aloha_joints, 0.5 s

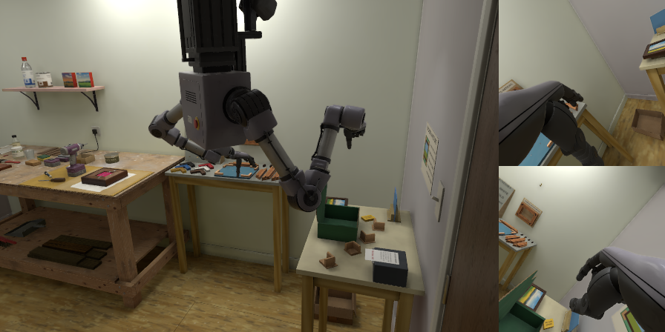R joints 19 18 134 52 -90 -10, 498 -181 442, 30 29 -91, 64 64 42, 19, tips 15 22 124, 23 70 126, 5 43 74, -11 40 66, -27 37 60. L joints -50 50 115 -31 -27 85, 319 430 173, 26 4 -97, -95 -17 -26, 96, tips 15 12 123, 26 -105 124, 5 -106 125, -16 -106 122, -40 -102 103. Torso joints 748. Base. Camera -449 -1212 811, 41 85 -32, 90 -44 -4
[-0.869, 0.874, 2.011, -0.542, -0.477, 1.487, 1.00, 0.015, 0.012, 0.123, 0.026, -0.105, 0.124, 0.005, -0.106, 0.125, -0.016, -0.106, 0.122, -0.040, -0.102, 0.103, 0.336, 0.307, 2.343, 0.910, -1.566, -0.174, 0.20, 0.015, 0.022, 0.124, 0.023, 0.070, 0.126, 0.005, 0.043, 0.074, -0.011, 0.040, 0.066, -0.027, 0.037, 0.060, 0.748, 0.000, 0.000, 0.000]

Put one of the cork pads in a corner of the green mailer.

[-0.871, 0.877, 2.011, -0.545, -0.480, 1.491, 1.00, 0.015, 0.012, 0.123, 0.026, -0.105, 0.124, 0.005, -0.106, 0.125, -0.016, -0.106, 0.122, -0.040, -0.102, 0.103, 0.335, 0.307, 2.344, 0.910, -1.563, -0.174, 0.20, 0.015, 0.022, 0.124, 0.023, 0.070, 0.126, 0.005, 0.043, 0.074, -0.011, 0.040, 0.066, -0.027, 0.037, 0.060, 0.748, 0.016, -0.043, 0.232]
